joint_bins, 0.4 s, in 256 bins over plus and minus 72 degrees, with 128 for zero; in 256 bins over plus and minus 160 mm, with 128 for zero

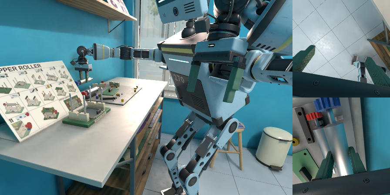R joints 116 54 -84 53 -93 91 -53, 599 -535 108, 1 0 -100, 79 -61 1, 33. L joints 140 85 -78 132 103 -109 48, 351 394 267, 19 8 -98, 1 -100 -8, 110. Torso joints 383. Base. Camera 643 670 370, -39 -86 -32, -91 40 4

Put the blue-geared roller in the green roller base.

137 137 129 166 132 139 157 54 128 128 128 128 128 128 128 255 128 128 128 128
